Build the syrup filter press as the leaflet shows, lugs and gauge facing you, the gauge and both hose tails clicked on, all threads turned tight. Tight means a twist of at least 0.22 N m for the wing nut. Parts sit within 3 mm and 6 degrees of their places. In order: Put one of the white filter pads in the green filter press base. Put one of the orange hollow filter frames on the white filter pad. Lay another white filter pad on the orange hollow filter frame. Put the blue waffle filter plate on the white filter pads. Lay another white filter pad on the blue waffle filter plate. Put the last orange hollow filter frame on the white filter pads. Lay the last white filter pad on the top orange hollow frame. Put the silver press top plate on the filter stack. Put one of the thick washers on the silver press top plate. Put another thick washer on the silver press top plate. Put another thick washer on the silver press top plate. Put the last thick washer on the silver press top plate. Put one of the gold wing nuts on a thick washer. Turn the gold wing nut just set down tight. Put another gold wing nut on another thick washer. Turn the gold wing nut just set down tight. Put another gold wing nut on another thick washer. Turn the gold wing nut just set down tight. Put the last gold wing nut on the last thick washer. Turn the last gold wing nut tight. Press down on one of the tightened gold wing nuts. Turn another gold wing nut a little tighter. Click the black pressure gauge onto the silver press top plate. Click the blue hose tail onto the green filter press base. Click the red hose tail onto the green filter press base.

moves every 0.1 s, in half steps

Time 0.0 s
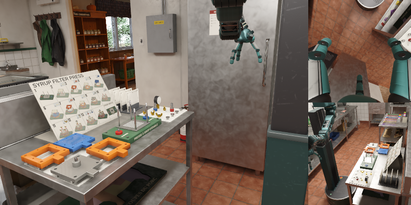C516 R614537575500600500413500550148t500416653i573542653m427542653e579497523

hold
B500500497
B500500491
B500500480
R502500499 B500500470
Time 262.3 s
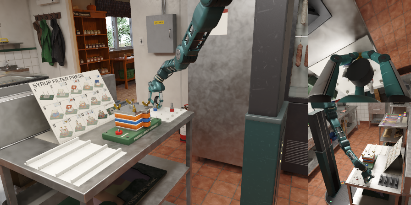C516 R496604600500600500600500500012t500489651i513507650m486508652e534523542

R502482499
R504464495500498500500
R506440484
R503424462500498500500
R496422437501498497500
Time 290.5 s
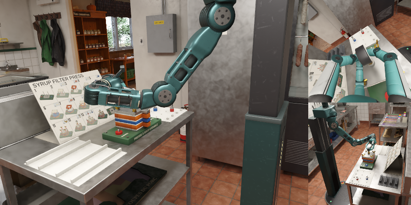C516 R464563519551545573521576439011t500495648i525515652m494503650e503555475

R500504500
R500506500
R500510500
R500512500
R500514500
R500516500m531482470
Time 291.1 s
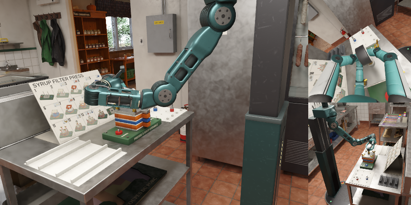C516 R464563519551544574521577439011t500494648i525515652m495503650e503555475

hold
R501516502
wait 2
R501518502
hold
R501520502
R501522502
hold
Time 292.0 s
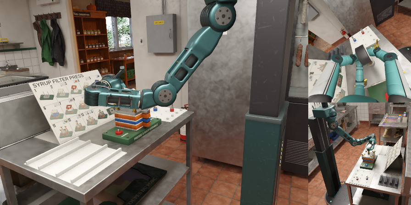C516 R464563519551544574521577440011t500494648i525515652m495503650e503555475

hold
R500512500
R501506502
R501500502
R500494500
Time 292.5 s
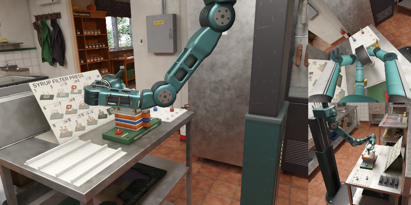C516 R464563519551545573521576439011t500495648i525515652m494503650e503555475

R500492500
R500490500
hold
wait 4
R500496500t500515490i465480478m527484475
R500500500t500496499i481489491m507496492
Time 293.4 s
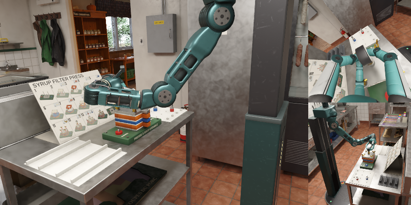C516 R464563519551545573520576439011t500495648i525515652m494503650e503555475

Rt500473504i502501499m480512501
Rt500466505i510506500m470517502
Rt500466504i512507500m467519502
Rt500484501i511506500m480512501
Rt500495500i504502500m493504500
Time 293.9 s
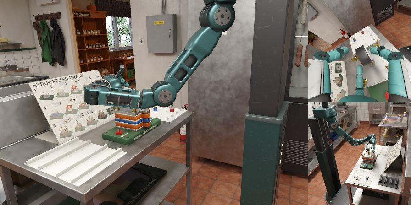C516 R464563519551545573520577439067t500457652i536521652m464521652e503555475

Rt500501500
Rm502499501
hold
hold
R500492500e500490500
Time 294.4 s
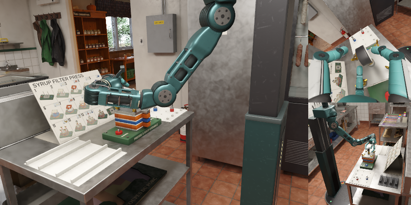C516 R464563519551545573520577439067t500458652i536521652m464521653e503555475

R500476500e500476500
R502460499e500462500
R502450499e498456501
R500444500e498454501
R500452500e498456501
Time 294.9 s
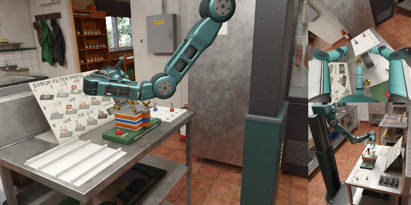C516 R464552519551545573520577439067t500458652i536521652m464521653e503546475

R500456500e498456501
R500458500e500456500
R500458500e498456501
R501466502e500456500
R501480502e500468500
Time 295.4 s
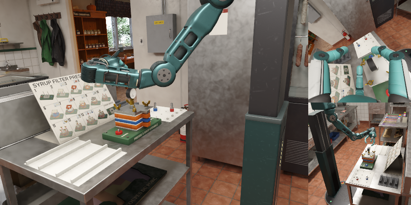C516 R464541519551545573520577439067t500458652i536521652m464521653e503534475

hold
hold
hold
hold
R501500502m501500500
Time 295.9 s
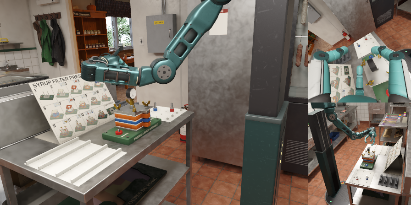C516 R464541519551545573520576439067t500458652i536521652m464521653e503532475

R507508514496504505500t500506500i495497501m506497500
R513520533491508511500t500511500i490494501m510494500
R522536560484512519500t500512500i490494500m511494500
R534550584478516528500t500512500i489494500m511494500
R542560600472520534500t500504499i494496498m506496498
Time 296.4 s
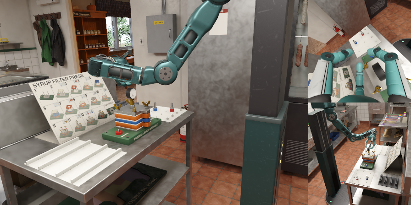C516 R469550532549562561501569428039t500473652i525514653m477514653e506535482

R544564606469522536500t500518493i476486489m523487488
R544564609470522538500t500503500i497498500m502499500
R545566607472522537500t500508498i490494496m510494496
R544566606472520537500t500519490i478487485m522487485
R545568607472520537500t500497502i506503503m494503503
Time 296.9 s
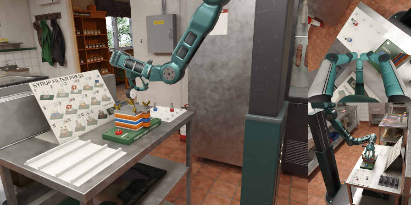C516 R481569560533589531466542416000t500490646i506504645m495503644e514538499

R545566607472520537500
R546568605470520538500
R544566599473520535500
R540562589477518533500
R530546567484512526500
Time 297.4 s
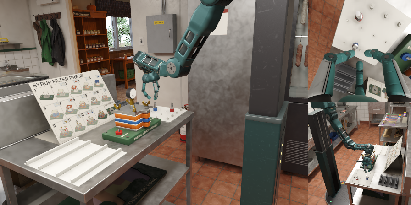C516 R492586585505600504443506418029t500477652i520512652m481511652e522535518

R520532542490508517500
R508516519496504508500
hold
hold
hold
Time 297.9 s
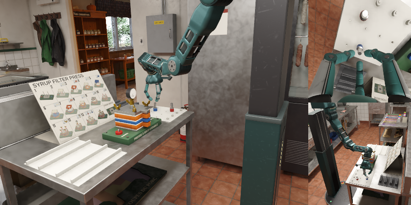C516 R493589588500600500441500419029t500477652i520512652m480511652e523534522

R500508500
R498516501
R497528499500498500500
R497536499
R499540498
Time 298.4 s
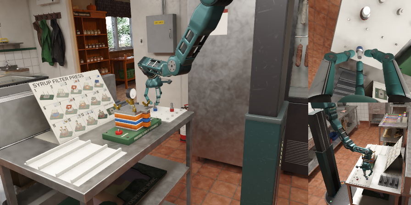C516 R493596588500600500442500419029t500477652i520512652m480511652e523534522

R500532500
R500522500
R500512500
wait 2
R500500500
hold
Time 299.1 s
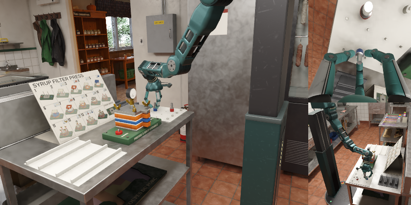C516 R493600588500600500442500419029t500477652i520512652m480511652e523533523

Rt500502500i498499500m502499500
Rt500505500i496498500m504498500
R500502500
Rt500505500i496498500m504498500
Rt500505500i496498500m504498500
Rt500505500i496498500m504498500
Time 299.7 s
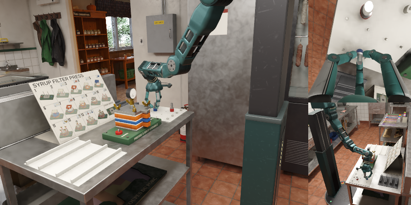C516 R493600589500600500442500419018t500484652i516509652m485509652e523533523

Rt500505500i496498500m504498500
Rt500503500i496497500m504498500
R500498500t500502499i497498499m503499499
R500492500t500505497i492496496m507496496
R499482496
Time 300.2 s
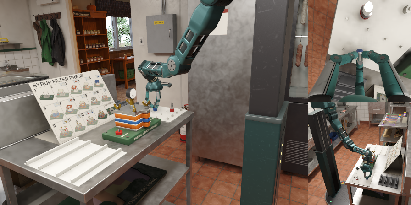C516 R493599589500600500442500419012t500487652i513507653m488507653e523533523

R496466483500498500500t500508497i491495495m509495496
R491454462499496498500t500508497i490494495m509495495
R483454429499492498500t500509496i489494494m510494494
R475460398500490500500i488493494m511493494
R472466378500488500500t500510495i487493493m512493493
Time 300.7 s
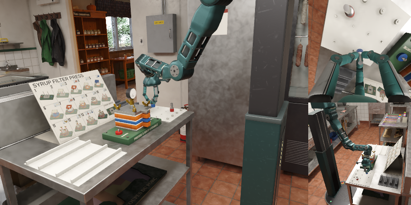C516 R489589575500600501446501416010t500488652i512507652m489507652e525539513

R470468370500488500500i486492492m513492493
R470478372497486499500t500511494i485491491m514492492
R472488383497488499500
R479498410498490501500
R485502440
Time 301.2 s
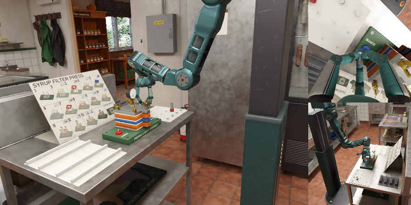C516 R482584544500600501455501411009t500489652i512507652m489506652e530545497

R492504471
hold
R500500500
R500500500499498498500
hold
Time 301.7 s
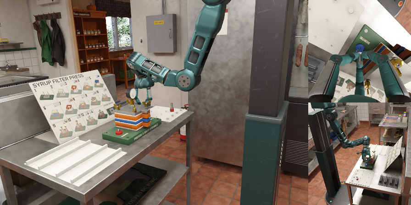C516 R481585541500600500456500410009t500489652i512507652m489506652e530545496

R500500500500500500500
R500500500
R498508501495500503500
R499518503491500504500
R499518503492500503500
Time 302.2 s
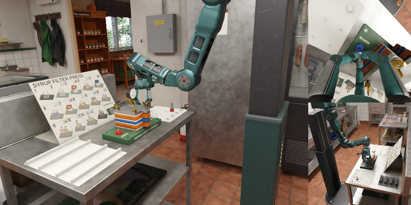C516 R481586541499600497456497410009t500489652i512507652m489506652e530545496

R499514503496500501500
R498510501498500501500
R500510500
R500510500
R500510500
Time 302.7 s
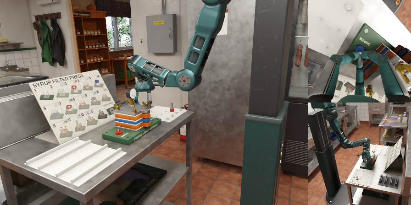C516 R481589541498600495456495410009t500489652i512507652m489506652e531545496

R500510500
R500514500
R498518501
R498520501i485491491m515492491
R498520501
